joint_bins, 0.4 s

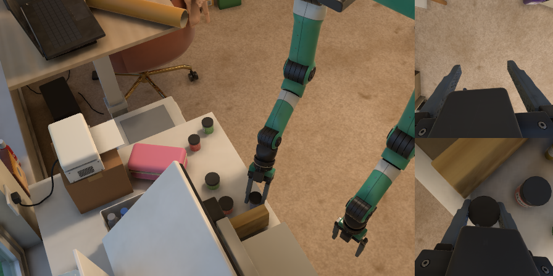R joints -12 -1 63 8 -30 -14, 339 -107 731, 50 19 -85, 35 -94 0, 43. L joints 0 4 51 0 -55 0, 229 200 675, 0 0 -100, 0 -100 0, 80. Torso joints 384. Base. Camera 953 440 2224, -38 -46 -80, -70 71 -8

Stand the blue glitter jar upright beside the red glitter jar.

128 121 151 125 112 132 107 128 128 128 128 128 128 255 128 128 128 128
